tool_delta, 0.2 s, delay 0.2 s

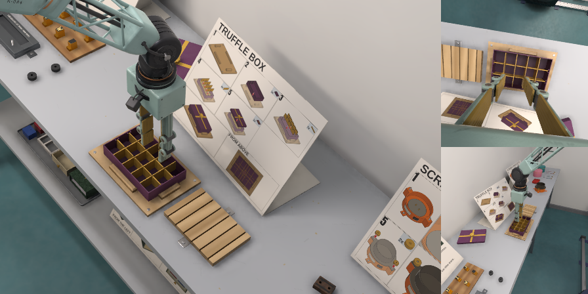R -47 1396 1163, 1 100 1, -67 0 74, 55. Camera 1491, 6 77 64, 100 -8 0

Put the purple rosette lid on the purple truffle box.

R447585506499494494501
